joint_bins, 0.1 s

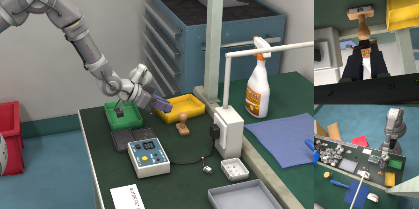R joints 4 51 1 105 -10 -33 4, 692 -10 112, 84 6 -55, -7 100 0, 18. Torso joints 91. Camera 328 -1212 837, 23 84 -50, 96 -28 -2

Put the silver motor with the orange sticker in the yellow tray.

120 135 127 114 134 135 126 26 128
